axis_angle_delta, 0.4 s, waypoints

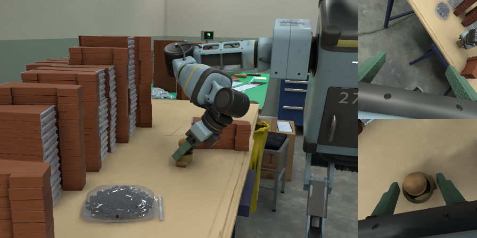R 283 -516 37, -14 -64 -76, -98 22 -1, 68. L 394 61 303, 31 -67 -67, -72 -63 29, 110. Camera 1233 -273 373, -94 -25 -24, -27 96 2

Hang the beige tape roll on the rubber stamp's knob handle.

right position: 0.0 0.0 1.5; rotation: 0.71 -0.70 -0.01 0.1
left position: 0.0 0.0 0.0
